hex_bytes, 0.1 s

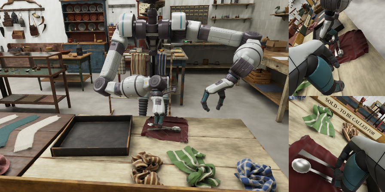R 78 560 962, -1 100 -3, -15 -3 -99, 0, tips 24 44 134, 28 67 136, 9 55 81. L 370 448 972, 0 100 -1, 100 0 3, 41, tips 21 -27 153, 29 -89 155, 6 -88 155. Base. Camera 1402, -1 36 93, 100 2 0

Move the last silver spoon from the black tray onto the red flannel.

7FF80281B7FF800813FFF800800800800800800800800800800800800800800800A88800800800800800800800800800800800800
